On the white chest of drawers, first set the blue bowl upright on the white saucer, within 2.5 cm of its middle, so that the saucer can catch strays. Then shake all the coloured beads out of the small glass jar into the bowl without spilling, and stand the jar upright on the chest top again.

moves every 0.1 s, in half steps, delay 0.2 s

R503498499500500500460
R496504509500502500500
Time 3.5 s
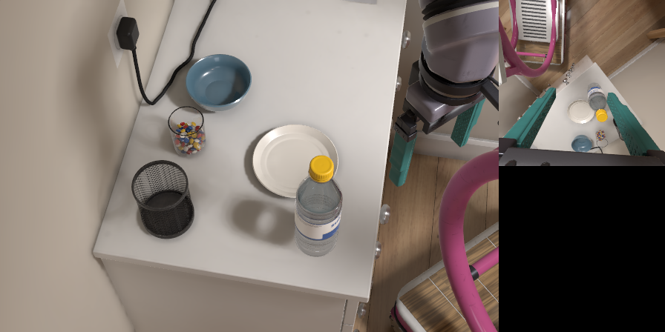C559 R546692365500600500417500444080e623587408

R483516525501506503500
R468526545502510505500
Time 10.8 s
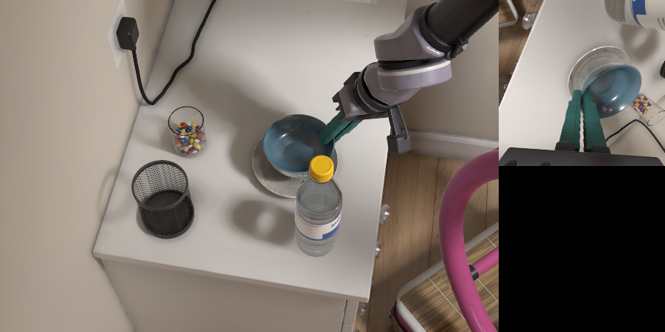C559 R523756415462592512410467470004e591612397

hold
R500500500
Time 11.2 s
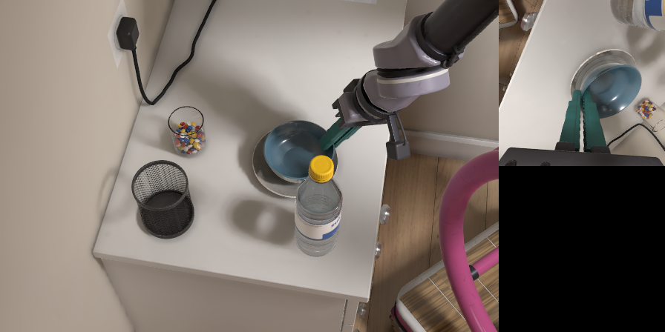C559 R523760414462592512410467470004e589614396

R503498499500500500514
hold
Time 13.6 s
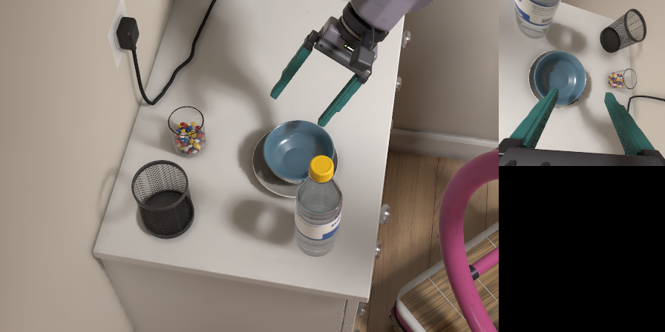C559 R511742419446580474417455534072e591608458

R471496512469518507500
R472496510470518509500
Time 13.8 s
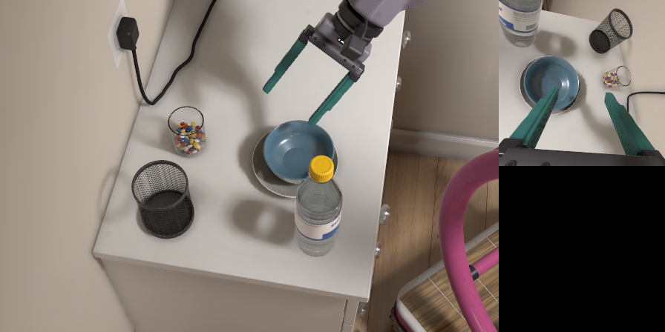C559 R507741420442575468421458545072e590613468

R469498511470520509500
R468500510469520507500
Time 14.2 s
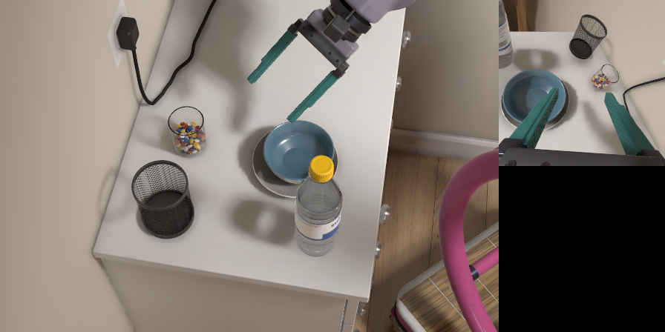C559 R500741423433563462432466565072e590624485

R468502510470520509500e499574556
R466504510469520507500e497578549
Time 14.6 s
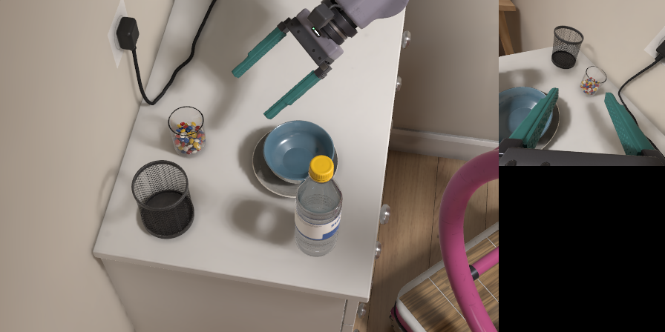C559 R493742426424550459444480581072e590640499

R471512508475516507500e497580533
R478512502482512506500
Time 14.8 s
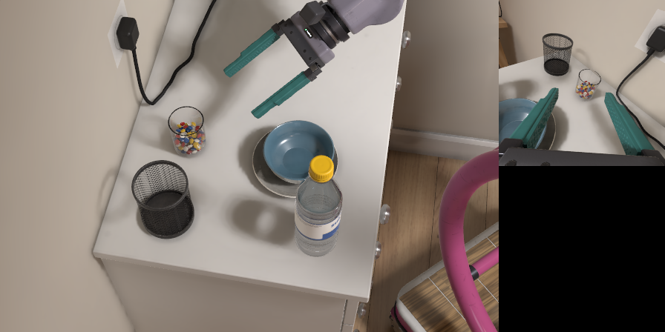C559 R489743427420544460450488586072e590649504

R486510498488508504500
R493504497
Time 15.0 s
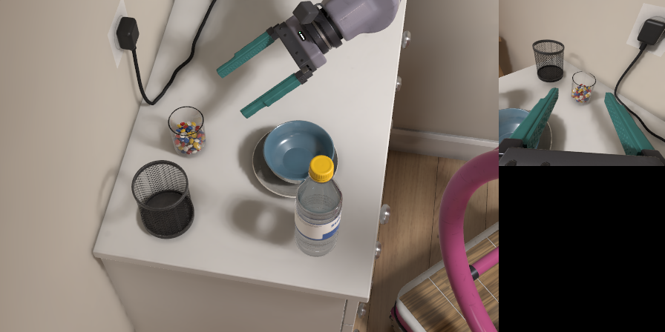C559 R485744428416538461456496590072e589657507

hold
R503498497500500500500
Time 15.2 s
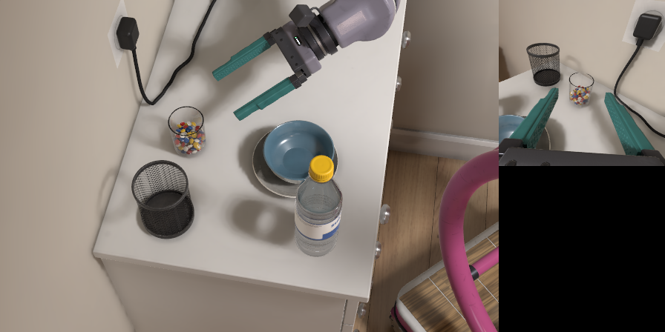C559 R484746428414535462459499591072e589663509

R503498499
hold
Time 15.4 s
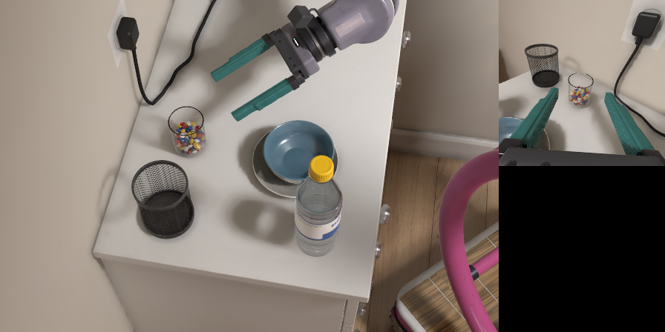C559 R483746428414534462459500591072e589664509

hold
R502498496
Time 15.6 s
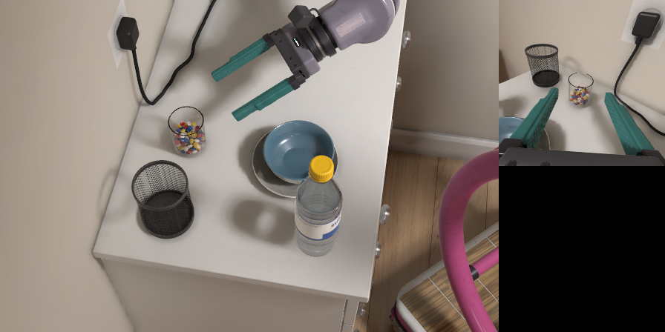C559 R483746428414534462459500591072e589664509

hold
R502498496
hold
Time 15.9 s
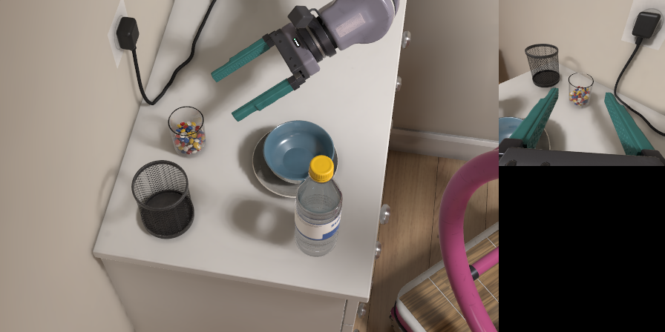C559 R483746428414534462459500591072e589664509

hold
hold
R490514492
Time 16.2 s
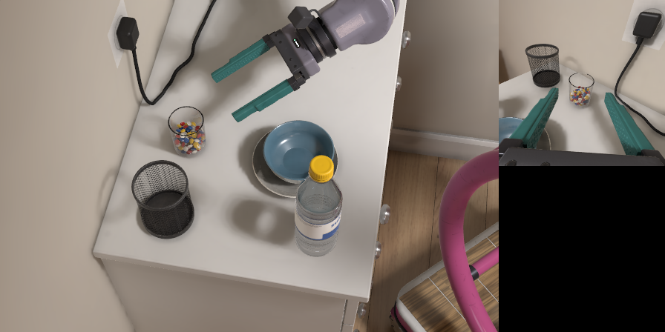C559 R483746428414534462459500591072e589664509

R476534484
R460548477
R449552472
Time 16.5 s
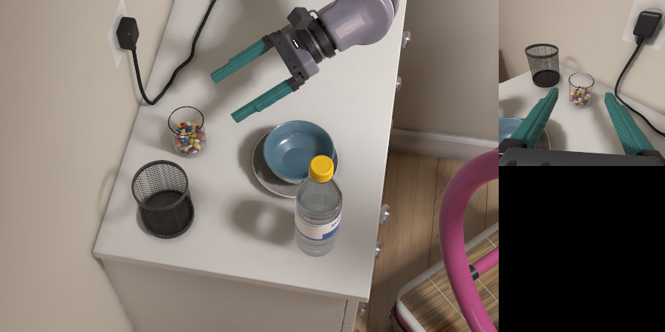C559 R482747427414534462459500591072e588665508

R443542470e458548461
R446526473e463532459
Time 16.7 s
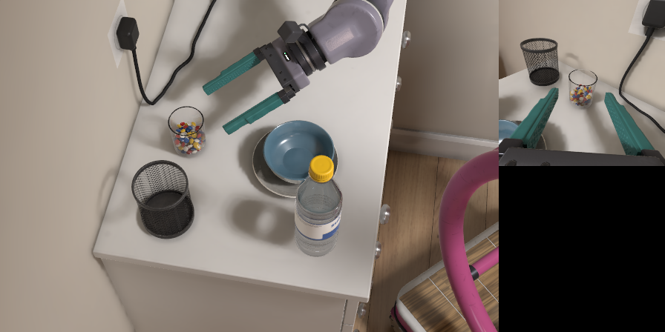C559 R478753425414534462459500591072e584671506

R457516478e472522467
R469510485e481518477
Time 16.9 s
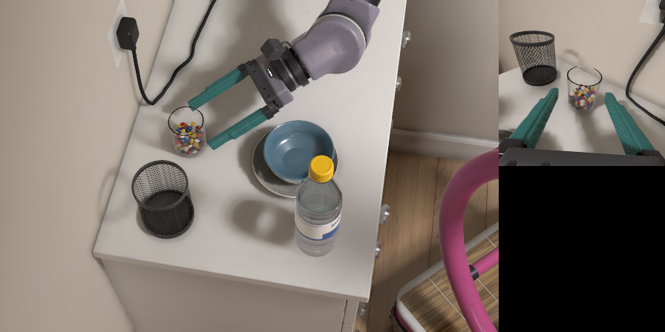C559 R472758422414534462459500591072e580677502

R484504491e490510487
Re497502497
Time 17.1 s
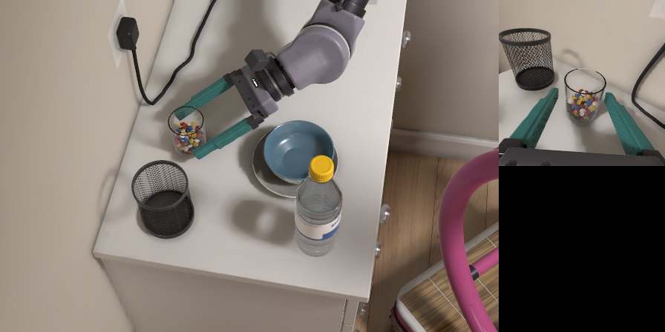C559 R466760420414534462459500591072e576680498

hold
R503496499500500500460
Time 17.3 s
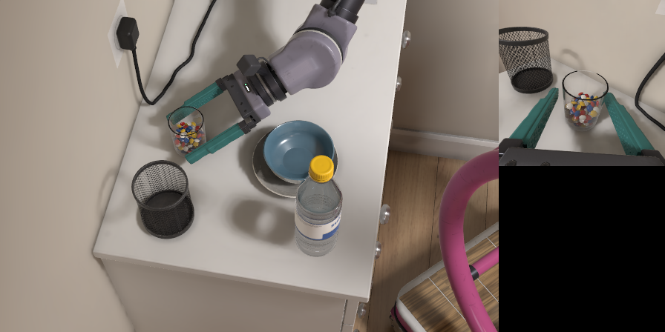C559 R464761418414535461459500591072e575681497

R501496498500500500460
R501498498500500500460
hold
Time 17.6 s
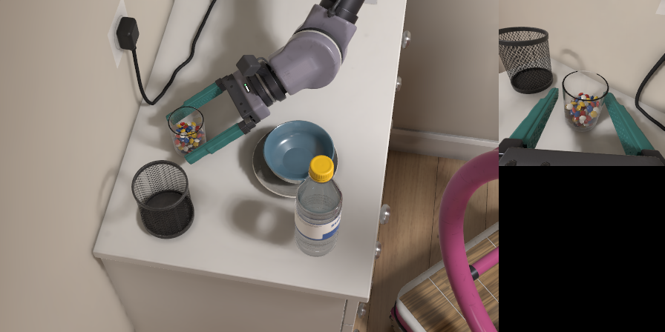C559 R464761418414535461459500591072e575681497

R503498499500500500460
R503498499500500500490
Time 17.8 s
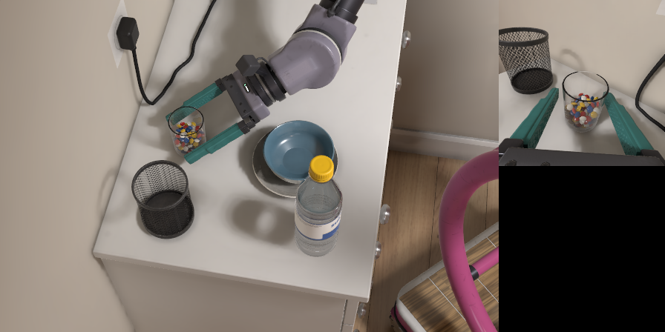C559 R464761418414535461459500591058e575681496

R503494499500500500490
R503476499501500498490
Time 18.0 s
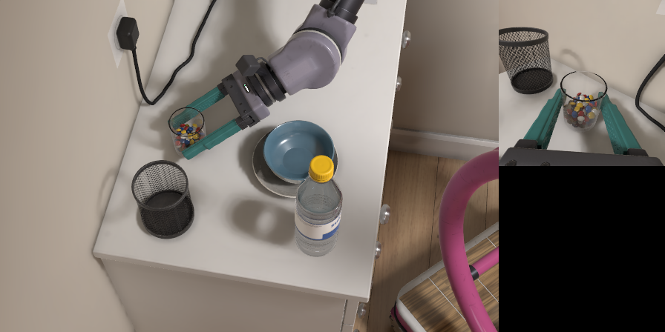C559 R464761418414535461459500591053e575681497

R507454499505500493500
R525440497509500482500
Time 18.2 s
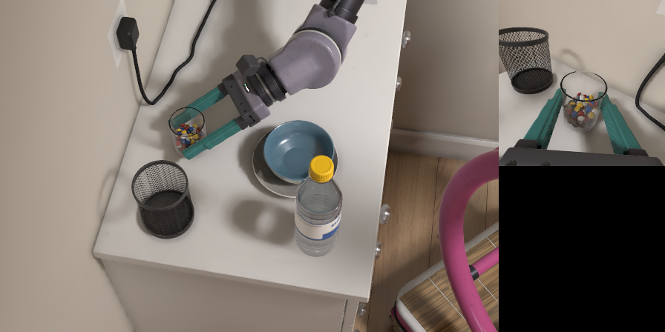C559 R464761418415535461459501591053e575681497

R543436496513500473500e503334445
R558444496516500467500e512326425
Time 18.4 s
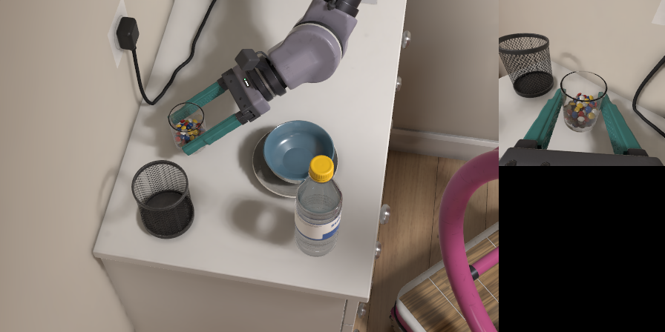C559 R465756418415537462459500591053e575674496

R569456496516500466500e521338413
R577468497516500466500e524356404
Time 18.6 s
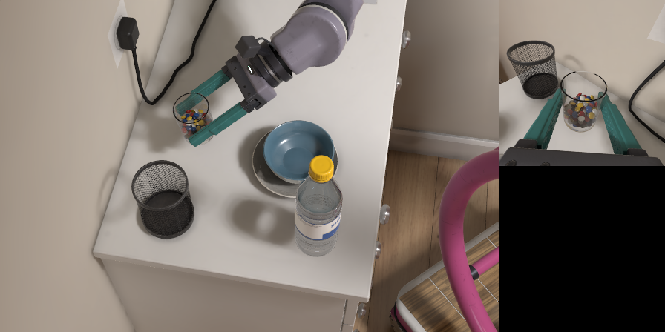C559 R469750418419547464459500591053e575657491

R580478496517500464500
R580486496517500464500
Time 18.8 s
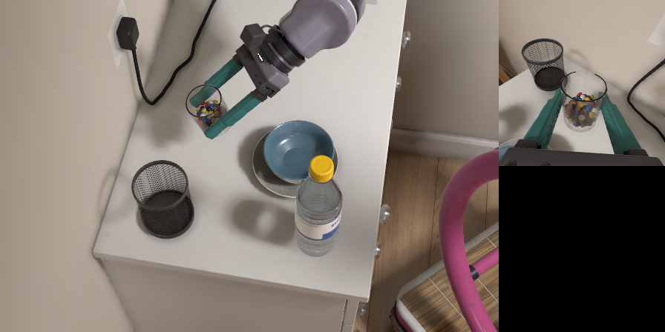C559 R476745418426558467459500591053e578640482

R581490497515500463500
R582496499515500463500
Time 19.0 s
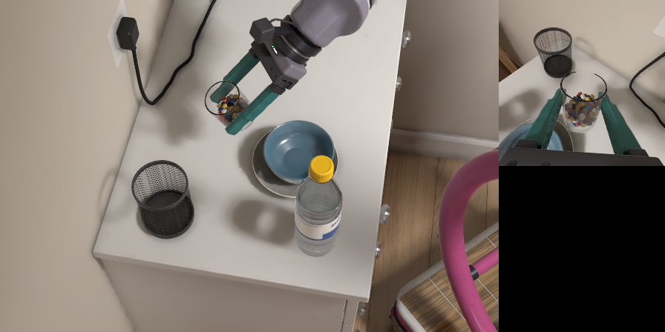C559 R485743417434569470459500591053e581626471

R583500497517500464500
R586504496517502464500
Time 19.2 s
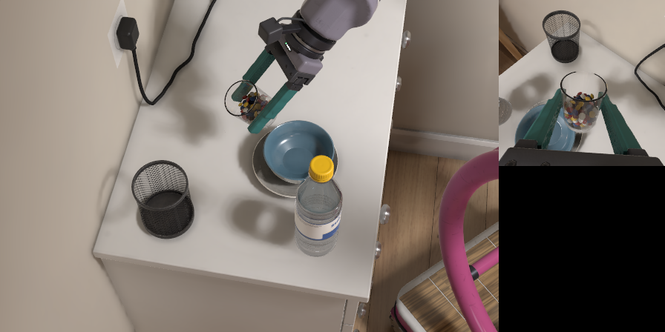C559 R494742417444579474459500591053e584616460

R590508496516502466500
R587514499516500467500
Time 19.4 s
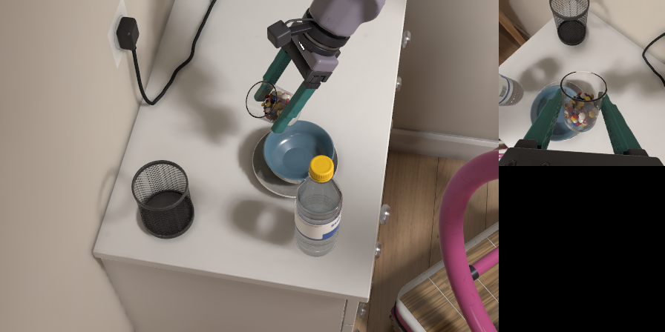C559 R502743417455587479459501591053e587609448

R581522499514500471500
R559530498512500477500
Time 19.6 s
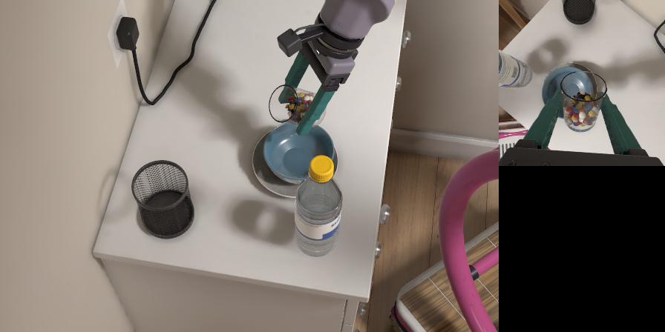C559 R512744417467593484459501591053e589606436

R535530499509500484500e485516468
R517520501
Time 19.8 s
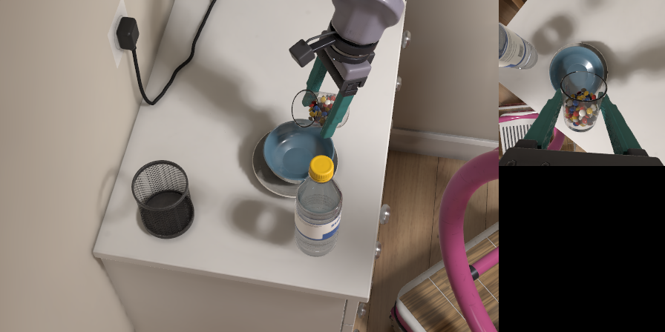C559 R521746417477597489459501591053e590604428

hold
hold
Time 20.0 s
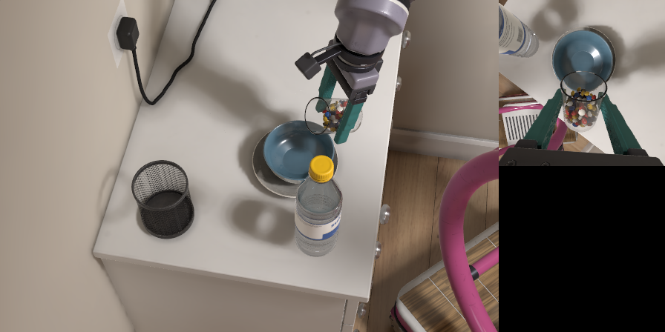C559 R525750416483598492459500591053e589606424

hold
hold
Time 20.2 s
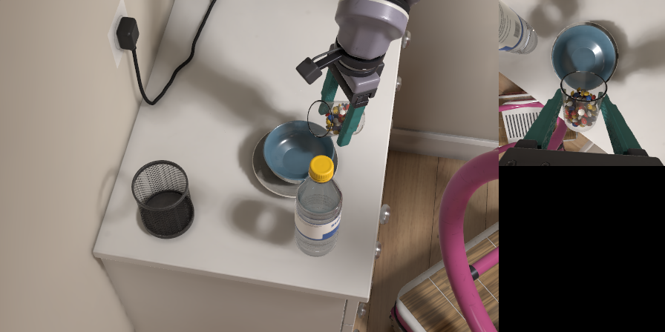C559 R525751417484598493460500591053e589607424

hold
R503498499502500496500
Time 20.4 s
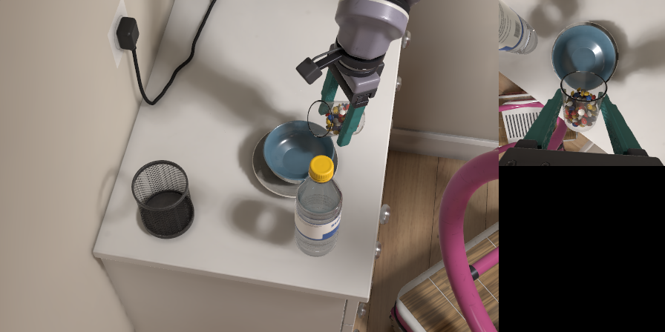C559 R525751416484598493459500591053e589607424

R505500498505500487500
R510500497509502478500
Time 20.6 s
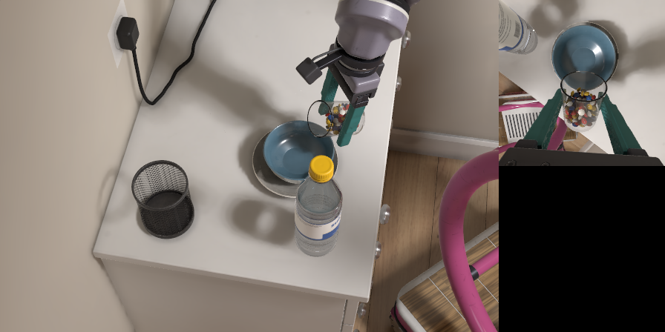C559 R525751416484598493459500591053e589607424

R508502497513502473500
R503502499515500469500
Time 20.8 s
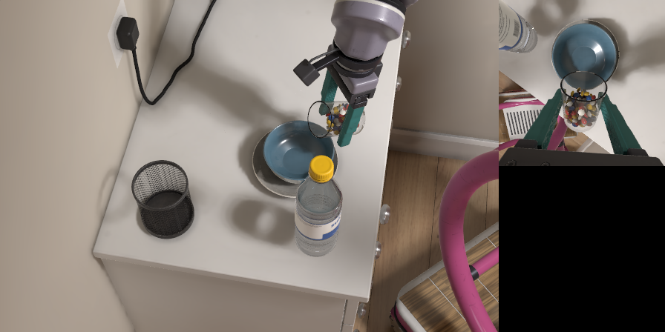C559 R525751416488599494459500591053e588607422

R503500499516500466500
R500498500516500466500
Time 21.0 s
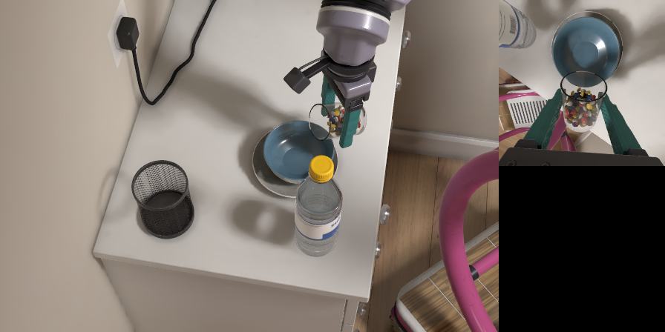C559 R526751416498600499460500592053e586610416

R498498499516500467500
R498498499516500467500
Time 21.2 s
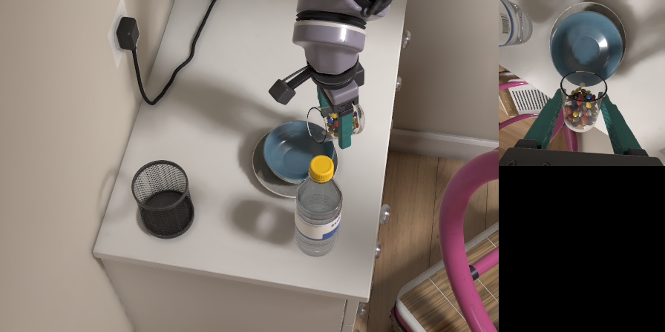C559 R526752416511599505460500592053e583615411

R499494497515500469500
R500494496514500471500
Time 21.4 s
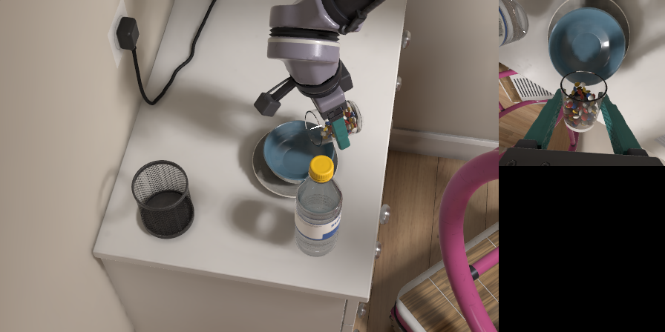C559 R526752416524597510460500592053e579621408

R499494497511500474500
R499494497509500478500
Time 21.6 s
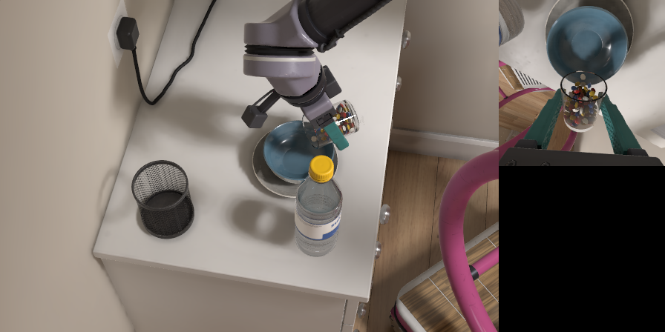C559 R525751416535592516460499592053e575627405

R498494499508500480500
R501494498508500482500
